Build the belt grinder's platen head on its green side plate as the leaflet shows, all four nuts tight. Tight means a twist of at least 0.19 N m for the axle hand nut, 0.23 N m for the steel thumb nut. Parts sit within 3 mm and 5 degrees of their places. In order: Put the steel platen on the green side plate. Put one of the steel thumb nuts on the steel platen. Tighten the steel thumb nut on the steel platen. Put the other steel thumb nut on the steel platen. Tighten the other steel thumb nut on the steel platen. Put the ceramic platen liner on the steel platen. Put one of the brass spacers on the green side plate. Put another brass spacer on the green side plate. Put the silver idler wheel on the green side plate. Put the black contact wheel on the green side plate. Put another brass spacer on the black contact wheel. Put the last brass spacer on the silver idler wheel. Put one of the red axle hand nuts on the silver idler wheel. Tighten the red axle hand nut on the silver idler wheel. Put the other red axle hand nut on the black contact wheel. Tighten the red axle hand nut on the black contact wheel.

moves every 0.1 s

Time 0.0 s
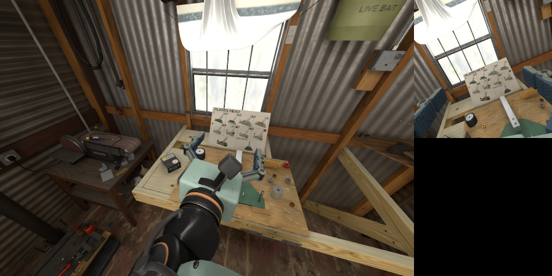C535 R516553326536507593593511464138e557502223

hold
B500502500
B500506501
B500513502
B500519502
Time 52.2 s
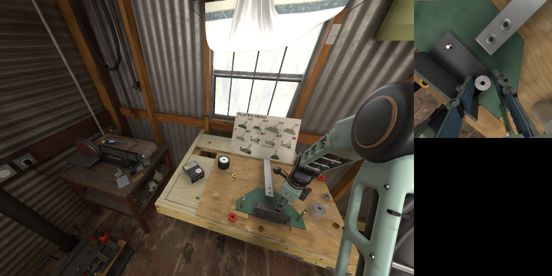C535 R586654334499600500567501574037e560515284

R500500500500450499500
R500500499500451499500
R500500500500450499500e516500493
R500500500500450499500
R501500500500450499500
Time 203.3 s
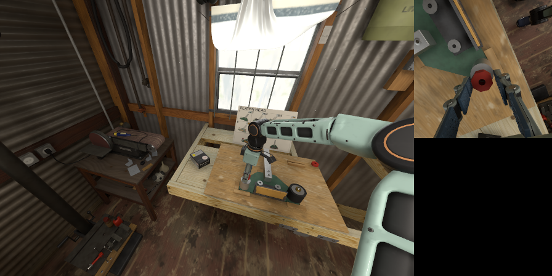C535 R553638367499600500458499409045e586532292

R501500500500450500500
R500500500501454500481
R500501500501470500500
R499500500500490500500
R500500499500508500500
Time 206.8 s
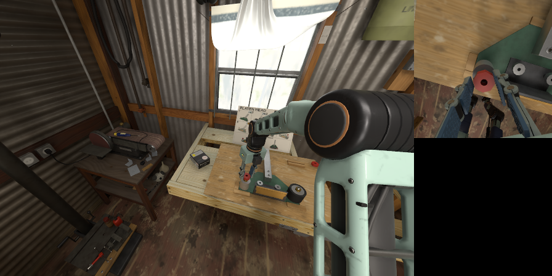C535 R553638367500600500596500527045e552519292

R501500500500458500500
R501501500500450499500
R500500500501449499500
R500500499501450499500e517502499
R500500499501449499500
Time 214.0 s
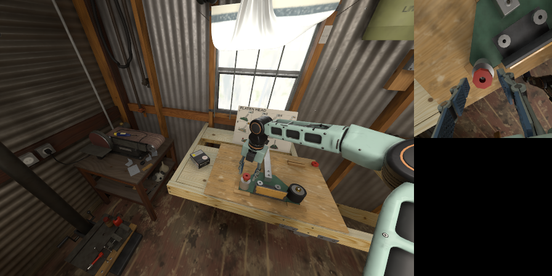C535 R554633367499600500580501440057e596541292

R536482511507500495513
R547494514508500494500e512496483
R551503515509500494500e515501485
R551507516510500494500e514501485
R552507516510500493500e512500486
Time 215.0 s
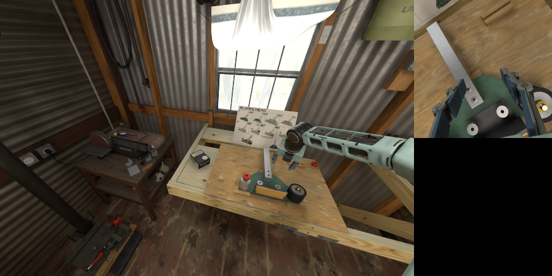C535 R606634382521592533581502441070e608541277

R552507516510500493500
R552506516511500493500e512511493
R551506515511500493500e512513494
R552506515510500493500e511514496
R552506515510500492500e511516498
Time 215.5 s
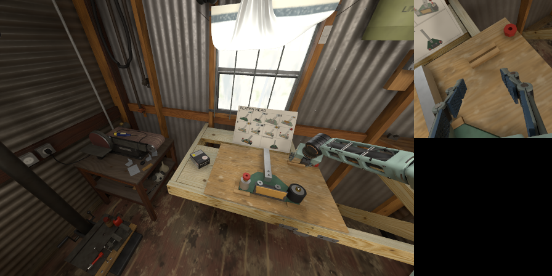C535 R635638390532581549581503442070e614548274

R551506515510500492500
R551507515510499493500
R551506516511499493500
R552506515511500493500e511528502
R550509515510500493500e511534503
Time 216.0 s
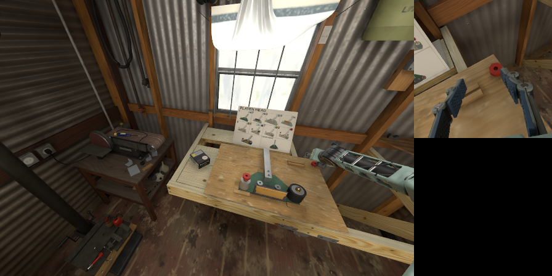C535 R663642399541566563582502443070e620560275

R546512513509500494500e510536504
R529516509506500496500
R513519505
R503513503502500499500
hold
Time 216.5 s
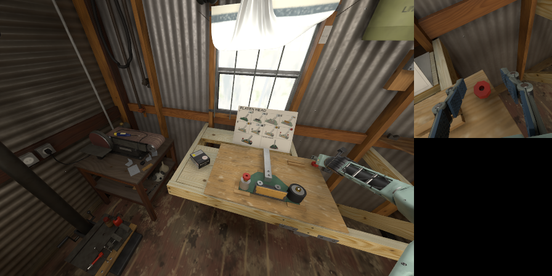C535 R677650402545558568583502444070e623573277

hold
hold
hold
hold
R499507505500501500483
R498514509
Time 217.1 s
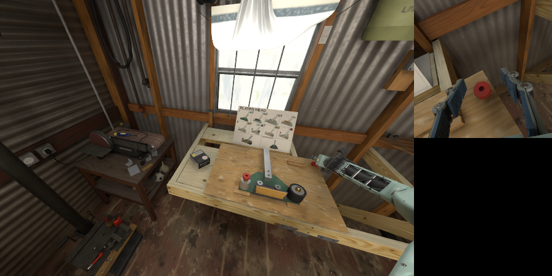C535 R677651403545557568582502443067e623575278

R498519510499501500500
R500519507
R499517504
R500515502
R500508501
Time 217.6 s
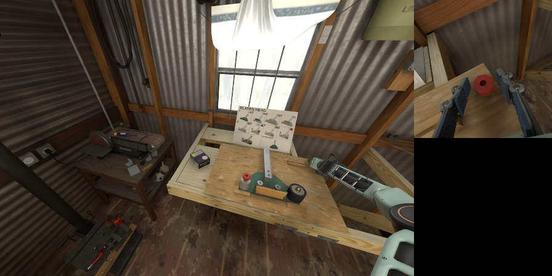C535 R676661406546558567582502442053e621582283

hold
hold
hold
R500500500500500500472
hold
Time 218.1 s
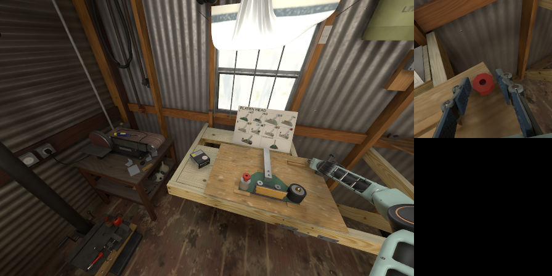C535 R676661407546558567582502442046e621582283

hold
hold
hold
hold
hold
hold
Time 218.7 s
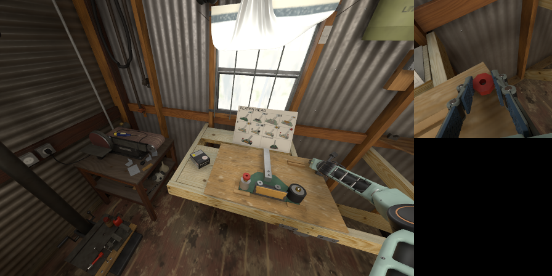C535 R676661407546558567582502442036e621582283

R498488498e502492496
R493476494499501501500e503480490
R482469483497502503500
R471470474495502504500
R465470469493502505500e498452478
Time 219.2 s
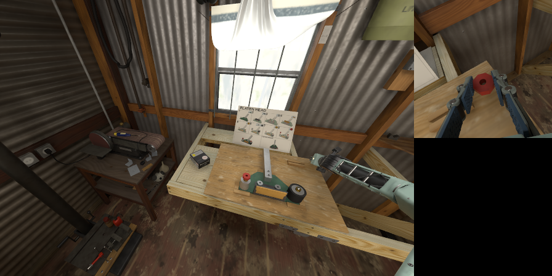C535 R666647399546562564580502440036e622569276

R464471468493503505500e494454479
R463473468494503505500e491456480
R463475467494503504500e489459480
R462479466495504503500e488463480
R461484465497504502500e488467481
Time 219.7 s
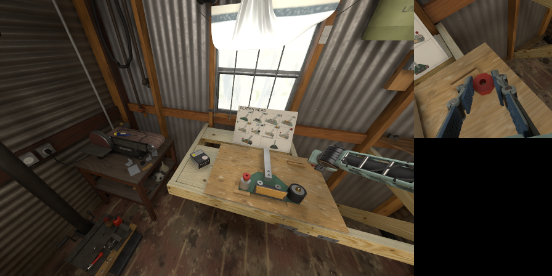C535 R646633381545570555576502435036e617546265

R459489464499504500500e488470480
R459494464501504499500e489476482
R460500464503504497500e492483486
R460503464504504496500e494489490
R460506465504504495500e497496497
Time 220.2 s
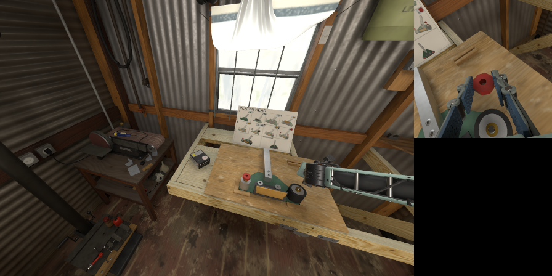C535 R624631361553565555571502430036e613534255

R463508466505504495500e499500504
R470507474505503496500e500502508
R479505482503502497500e500503508
R490503491501501498500e500502505
R497501497
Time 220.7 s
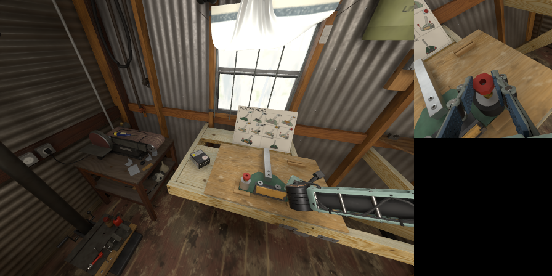C535 R612633351558558557569502428036e612535258

hold
hold
R500504501
R501509502
R501510502
R500508501500500501500
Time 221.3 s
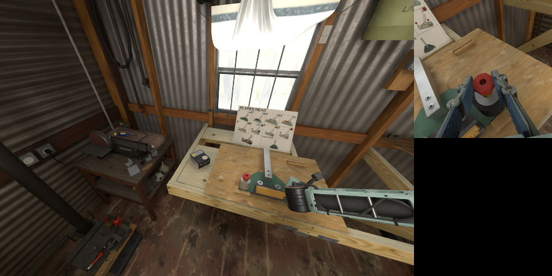C535 R612636351558558557569502428036e613537260

R500504500
R500503500
hold
hold
R500503500499500501517
hold
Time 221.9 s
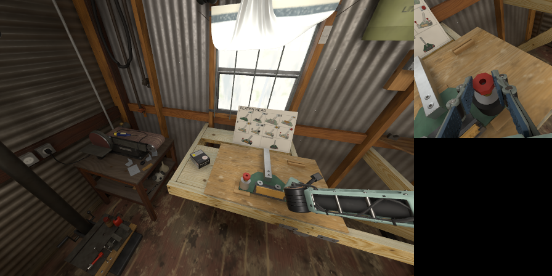C535 R612637351558558557569502427040e614538260

hold
hold
hold
hold
R500500500499500501500
R500500500496500504500
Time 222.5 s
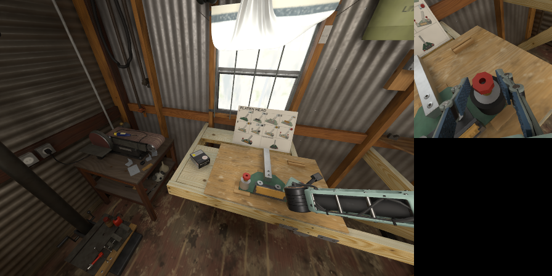C535 R612637351558559556569502427053e614538260

R501499501493500507500
R501499501490500511500e493485487
R501498501488500513500
R501498501487500513500
R500498502487500514500e496495495
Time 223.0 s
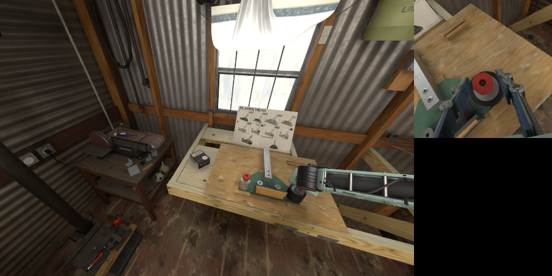C535 R613637351544579543568501427053e609530255

R500499502488500514500
R501499502488500513500
R500499501488500513500
R499500501488500513500
R501500501488500513500
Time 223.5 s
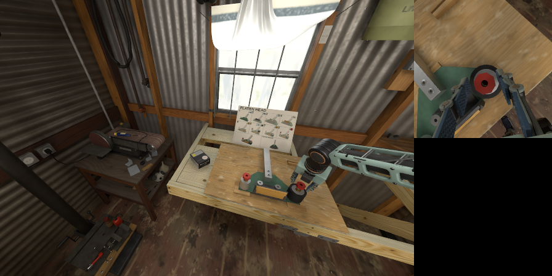C535 R613636352522595522568502426053e613535257

R501500501488500513500
R500500501488500513500
R500500501489500511500
R500500500492500508500
R500500500496500504500
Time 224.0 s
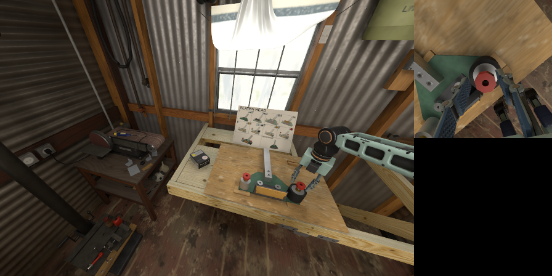C535 R613636353500600502567502426053e617546265

R500500500498500502500
R500500500
hold
hold
R500500500500500499492
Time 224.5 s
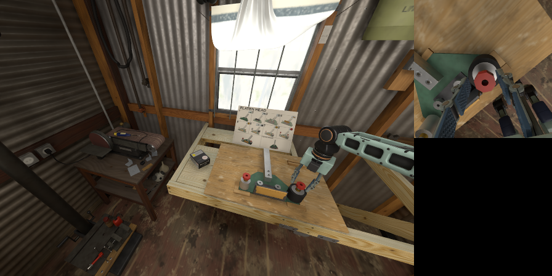C535 R613636353498600500567502426053e617547266

hold
R500500500
R500500499
hold
R500501499
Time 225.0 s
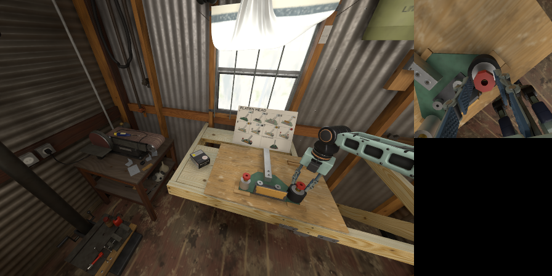C535 R613636352499600500567501426045e617546266

hold
R500500499500501500500
hold
hold
R499501500
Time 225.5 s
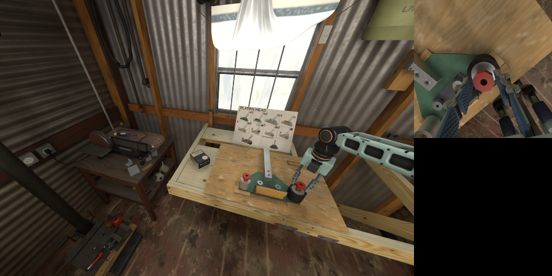C535 R613636352499600500567501426045e617546266

hold
R500501499
hold
R500500499
R500500499500500500480
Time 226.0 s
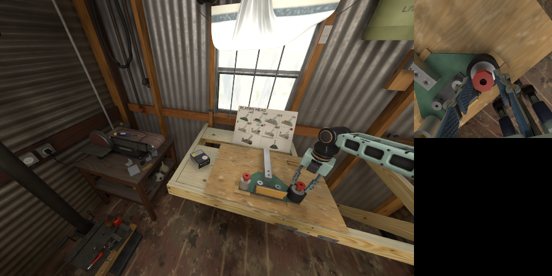C535 R613636352499600500567501426045e617546266

R500500500
R500500500500501500500
R499500501500509501500
R499500501500520501500e499497500
R499500501500535501500
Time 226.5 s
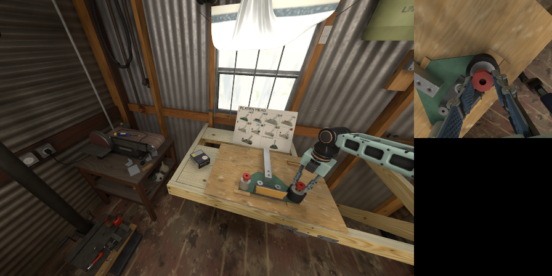C535 R613637351499600500549501413036e617546266

R500500501500547501500
R500500501500552501500e491489502
R500500501500553502500
R500500500500552502500
R500500500500553502500
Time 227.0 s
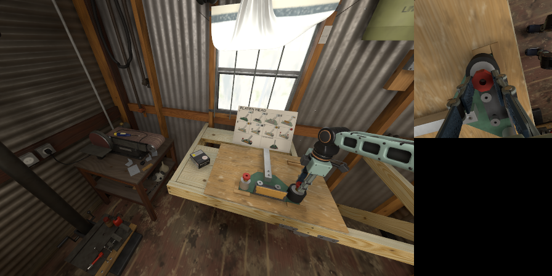C535 R613637352499600500455500411036e611538268

R500499500500552502500e489488503
R499499500500553502500
R499499500500552502500
R499499500500552502500e488490505
R499499500500552502500
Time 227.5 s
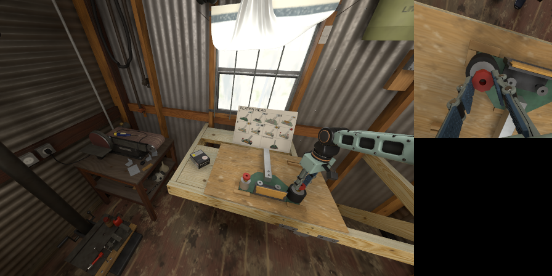C535 R613637351500600501401500488036e604531270

R499499500500553502500
R498499500500553503500e488493505
R498499500500552503500
R498499501501552503500
R498498501501552503500
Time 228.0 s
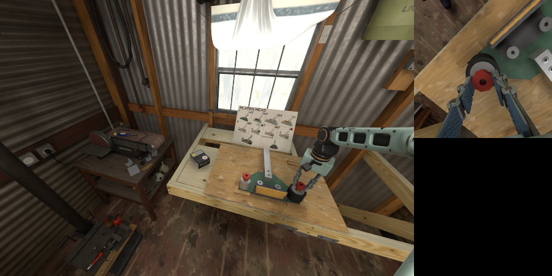C535 R613637351500600499437501578036e595526274

R498498501501552503500e491494504
R497498501502552503500
R497498501502551503500
R497498502502551503500
R497498502502553502500
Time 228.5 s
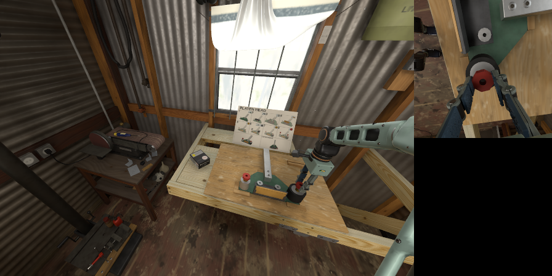C535 R613637351499600499531501595036e588523279

R497498503502553502500e489496503
R497498503501552502500
R497498503501551502500
R497498503501551502500
R497498504501552502500
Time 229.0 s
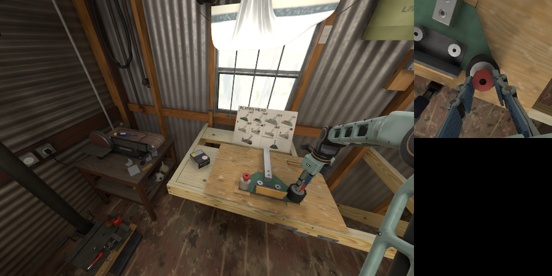C535 R613637351499600499597501525035e581521282

R497498504501553502500e491498505
R497498504501548503500e491498505
R498498504502529503500e492499504
Re498500501
hold
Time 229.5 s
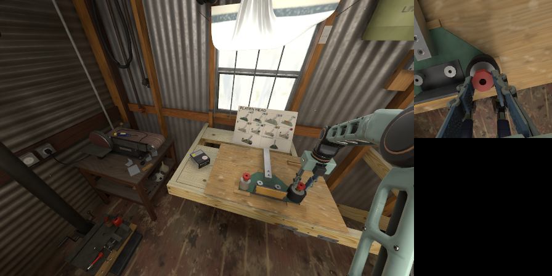C535 R613637351500600499595500469035e576521285

hold
R498498504502497501510
R498498504502490501509
R498498503501472501500
R500500500500454500500
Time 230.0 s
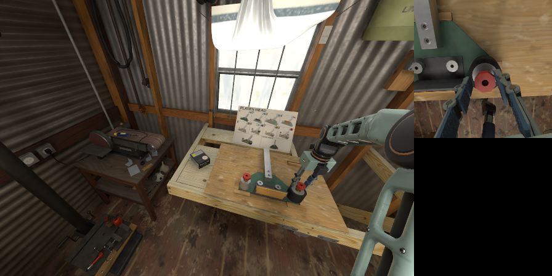C535 R613637352499600500600501498045e577521284

R500500500501447500500e516502491
R500500499501446499500
R501501499500447499500
R500501500500445498500
R500500500500445498500e516504491
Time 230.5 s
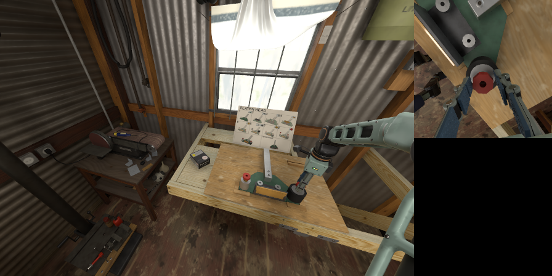C535 R613637351499600500553500585045e584522280

R500500499500445499500
R501500499501445499500
R500501500501445499500
R500500500500445499500
R500500500500447499500
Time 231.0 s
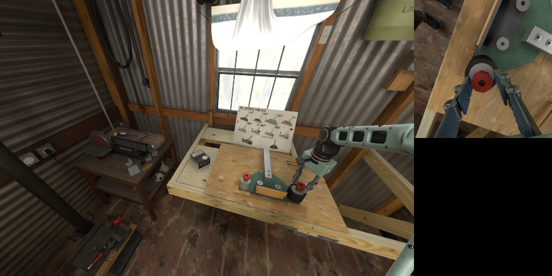C535 R613637352498600501453499588045e592524276

R500500500500446499500e516508493
R500500499500446499500
R501500500500446499500
R500501500501445498500e516510493
R500501500501446499500
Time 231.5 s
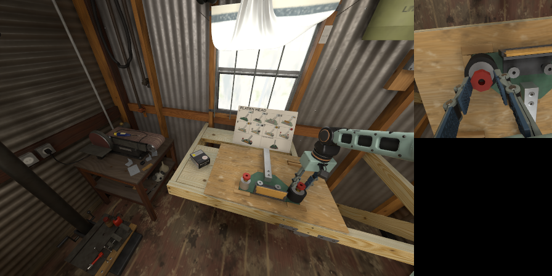C535 R613637351499600501400498506045e600529272

R500500499500446499500
R500500500500445499500
R500501500500446499500e516513494
R501501499500445499500
R500501500501445499500
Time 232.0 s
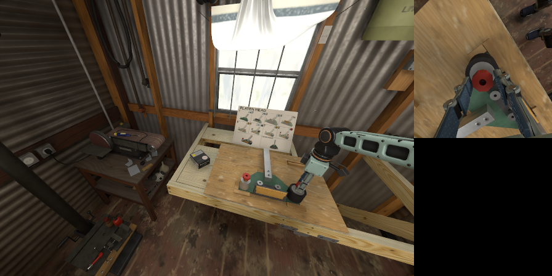C535 R613637351498600500445499416045e608535269

R499500500501446499500e513513495
R500500499500446498500
R500501500500446499500
R500501500500445499500e513517496
R500500500501445499500
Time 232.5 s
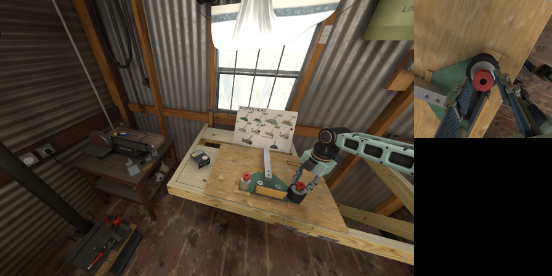C535 R613637352498600501543501410045e615543266

R500500499501445499500
R500500500500445499500e510515498
R500501500500450499481
R500501500500469500500
hold
